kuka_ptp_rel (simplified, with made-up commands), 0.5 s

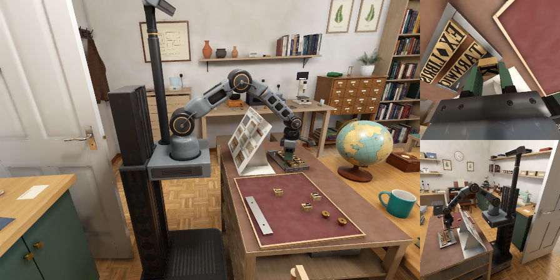R joints -2 50 83 0 46 29, 594 16 82, 0 -1 -100, -45 -89 0, 33. Torso joints 578. Base. Camera 153 -907 574, 3 93 -38, 100 -5 -3

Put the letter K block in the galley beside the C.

PTP_REL {A1 -13.67, A2 4.15, A3 -8.24, A4 0.15, A5 4.10, A6 52.32}
GRIP(27.1)
